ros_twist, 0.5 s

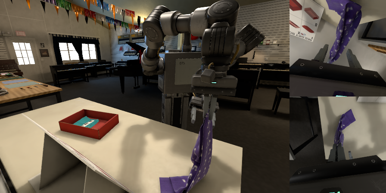R 629 -185 1070, 0 0 -100, -50 -87 0, 3. L 550 -147 999, 82 -47 -34, 43 88 -19, 59. Base. Camera 976 -432 1254, -94 14 -30, 15 99 -2

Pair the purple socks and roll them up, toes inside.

right_twist: {linear: {x: 0.000, y: 0.000, z: 0.000}, angular: {x: 0.00, y: 0.00, z: 0.00}}
right_gripper: {position: 0.000}
left_twist: {linear: {x: 0.006, y: 0.017, z: 0.062}, angular: {x: 0.09, y: -0.06, z: -0.04}}
left_gripper: {position: 0.064}
cmd_vel: {linear: {x: 0.000, y: 0.000}, angular: {z: 0.000}}
